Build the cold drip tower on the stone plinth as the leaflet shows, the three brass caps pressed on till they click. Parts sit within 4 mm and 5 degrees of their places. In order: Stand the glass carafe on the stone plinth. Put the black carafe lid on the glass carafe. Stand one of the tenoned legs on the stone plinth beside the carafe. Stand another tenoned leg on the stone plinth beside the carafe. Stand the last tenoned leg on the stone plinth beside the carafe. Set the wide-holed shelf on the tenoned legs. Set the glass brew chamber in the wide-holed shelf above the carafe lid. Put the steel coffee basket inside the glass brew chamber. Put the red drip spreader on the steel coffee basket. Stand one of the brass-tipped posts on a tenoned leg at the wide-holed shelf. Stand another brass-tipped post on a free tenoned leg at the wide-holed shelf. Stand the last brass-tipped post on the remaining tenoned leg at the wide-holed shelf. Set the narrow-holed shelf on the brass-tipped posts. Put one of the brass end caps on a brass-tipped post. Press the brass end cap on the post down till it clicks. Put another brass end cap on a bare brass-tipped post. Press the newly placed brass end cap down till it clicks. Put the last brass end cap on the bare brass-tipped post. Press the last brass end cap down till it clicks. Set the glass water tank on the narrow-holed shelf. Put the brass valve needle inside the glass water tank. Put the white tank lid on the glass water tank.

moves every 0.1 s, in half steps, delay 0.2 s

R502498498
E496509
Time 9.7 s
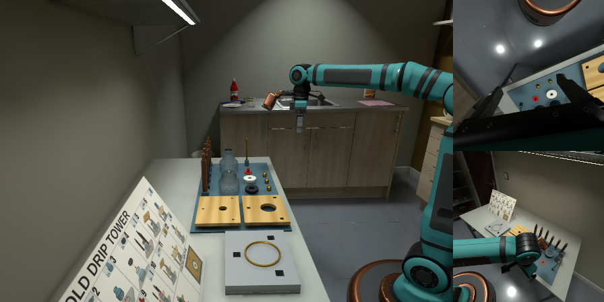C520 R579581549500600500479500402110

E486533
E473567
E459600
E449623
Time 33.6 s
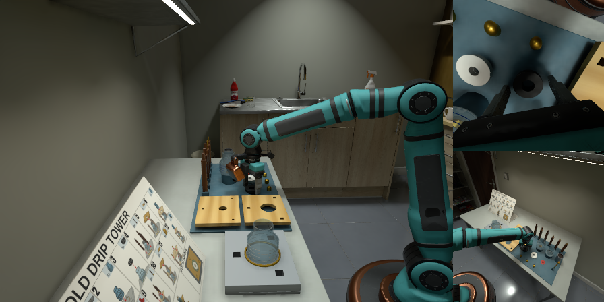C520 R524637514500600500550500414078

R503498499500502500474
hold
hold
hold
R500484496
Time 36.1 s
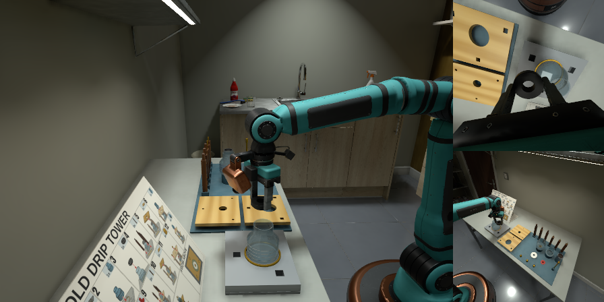C520 R523603428500600501550501413055

R500514440
R501520470
R502516488
hold
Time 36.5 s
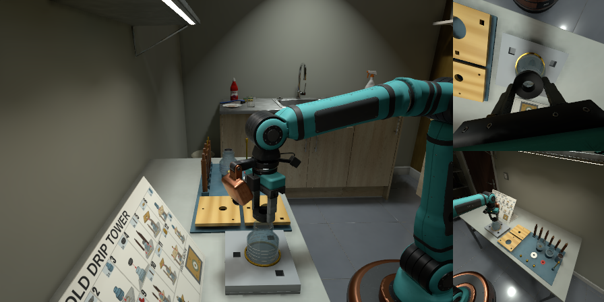C520 R522603413500600500550501413055

hold
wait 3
R502496504
R503496506
hold
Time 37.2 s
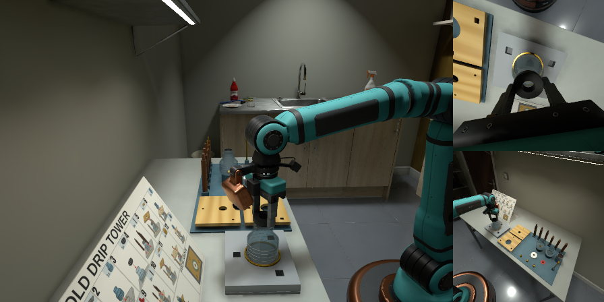C520 R523605412500600500550500413055

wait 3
R502498501
R500502500
R500504500
R502508501
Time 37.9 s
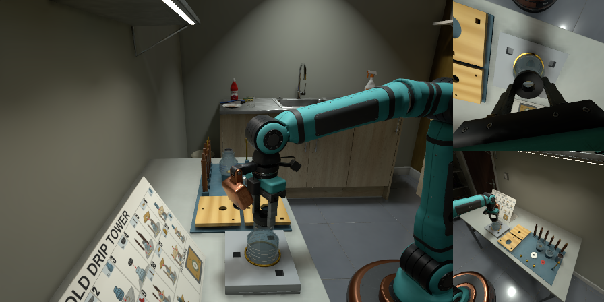C520 R523605412500600500550500413055

R502508501
R503508502
R502508501
R503508502
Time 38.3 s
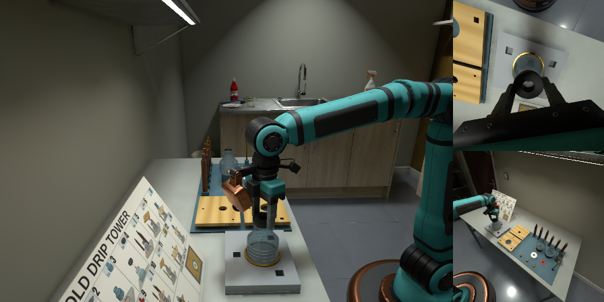C520 R522607412500600500550500413055

R502506501
hold
R502500501
hold
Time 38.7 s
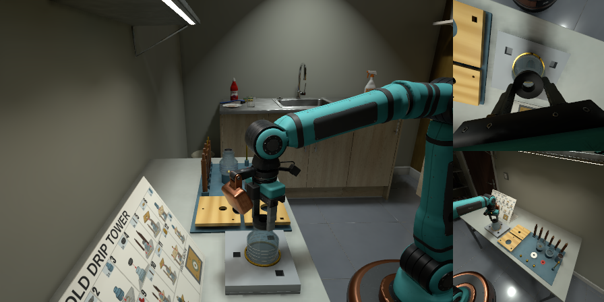C520 R522608412500600500550500413055

hold
R503498502500500500518
hold
hold
hold
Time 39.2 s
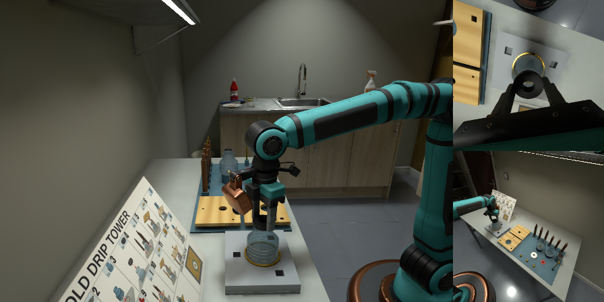C520 R522609412500600500550500413056

R502484501
R501464503
R496442516499500502500
R485426538498502503500
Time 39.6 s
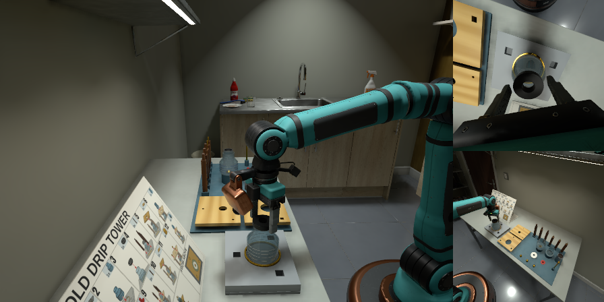C520 R522608412500600500550500413073

R471428566498506508500
R457440591496510511500
R448458610497514514500
R443472619496516516500
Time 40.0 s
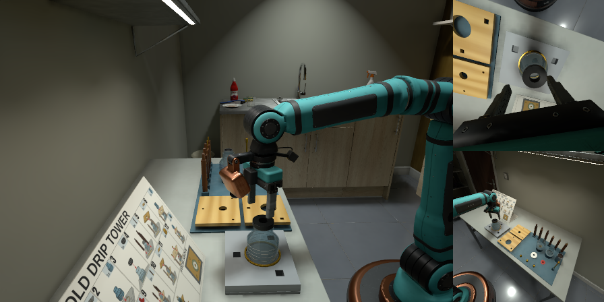C520 R520598417498600499549500413073

R443482626495520518471
R442484625495520520500
R441484627497522523500
R440486627495522522500
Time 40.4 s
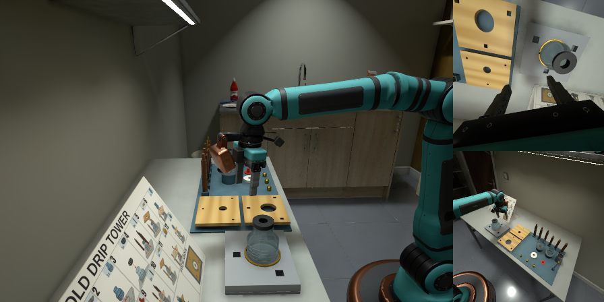C520 R511593436489599497541502409070

R438486626495522524500
R438486627496522524500
R439484626495522524500
R440484625496522524500
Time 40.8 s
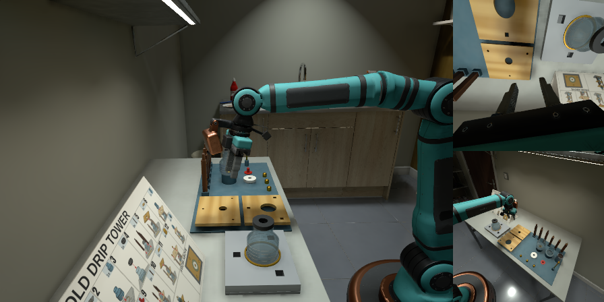C520 R500590457477597496529503404044

R440486626495522521500
R439486625496522522500
R441486626497520520500
R442484626497518520500
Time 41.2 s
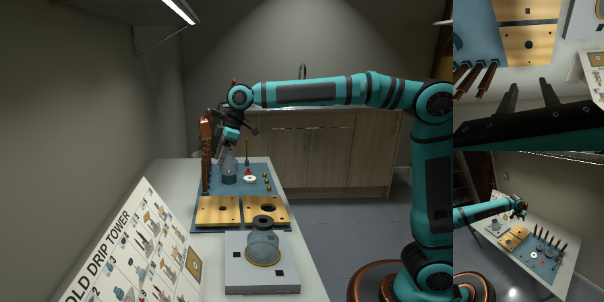C520 R490588478464593496516502401044

R444490617496516518500
R450498605497514514500
R462510580498510510500
R476518551
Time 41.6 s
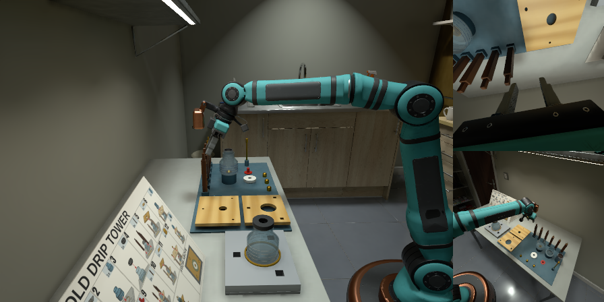C520 R480586498454589498505501400044

R490520526
R498512510502502502500
hold
hold
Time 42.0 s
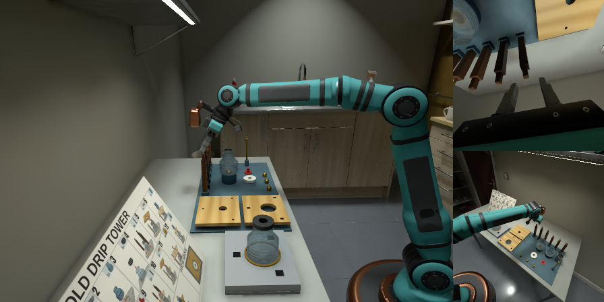C520 R474589509451587499501499400044

hold
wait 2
R502498496
hold
hold
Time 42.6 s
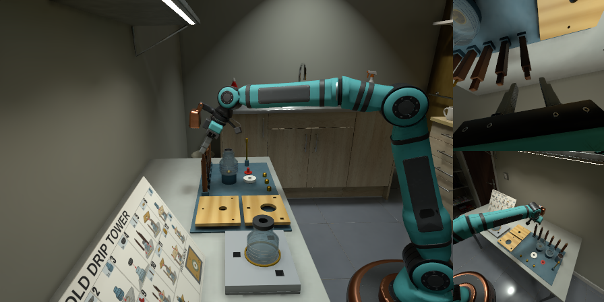C520 R474590510450587500500500400044

hold
hold
R502514498
R502530498
R502550498
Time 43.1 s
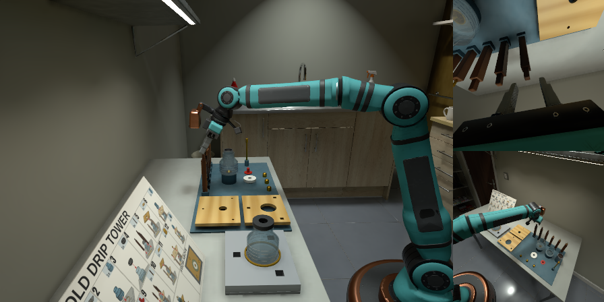C520 R474590510450587500500500400044

R502560500
R502564500
R502562500
R502550498
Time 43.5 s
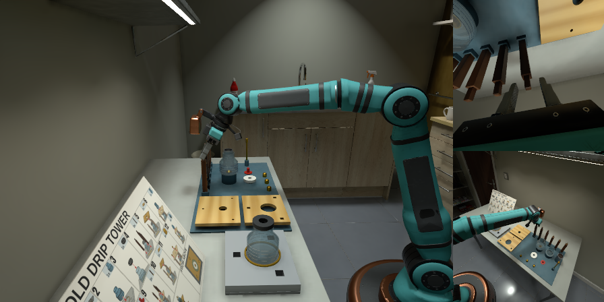C520 R474597509450587500500500400044

R502538498
R502520498
hold
hold
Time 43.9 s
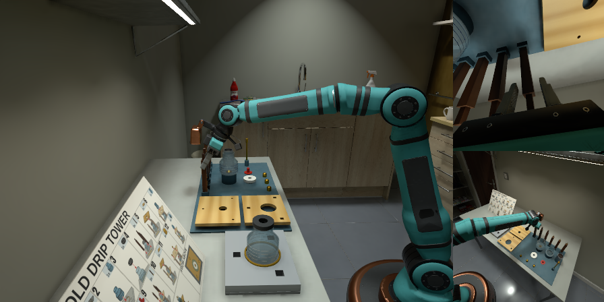C520 R474606509450587500500500400044

hold
R502498500500500500467
hold
hold
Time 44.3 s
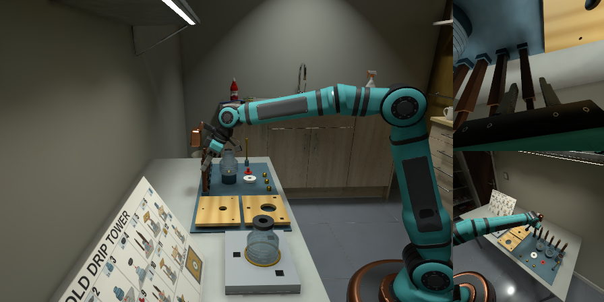C520 R474608509450587500500500400044

hold
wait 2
R500486498
R500466498
R504440492
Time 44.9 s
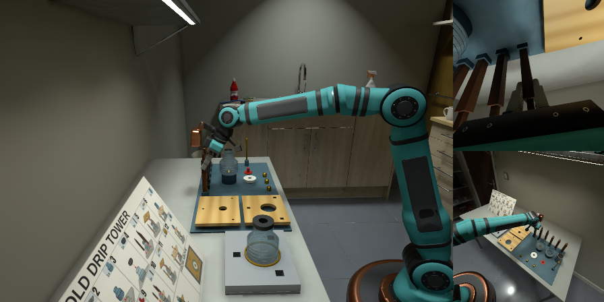C520 R474608510450587500500500400019

R512418480
R524410456
R538416426
R550428400
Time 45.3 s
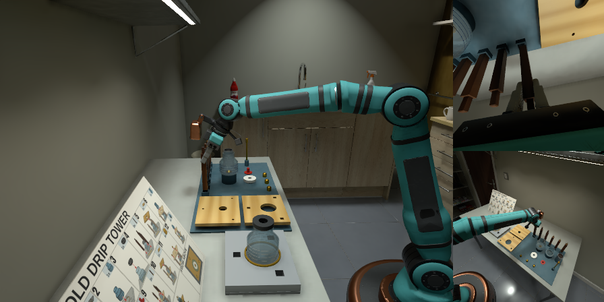C520 R475599508450587500500500400019

R556444384
R560456378
R562464376
R562464376
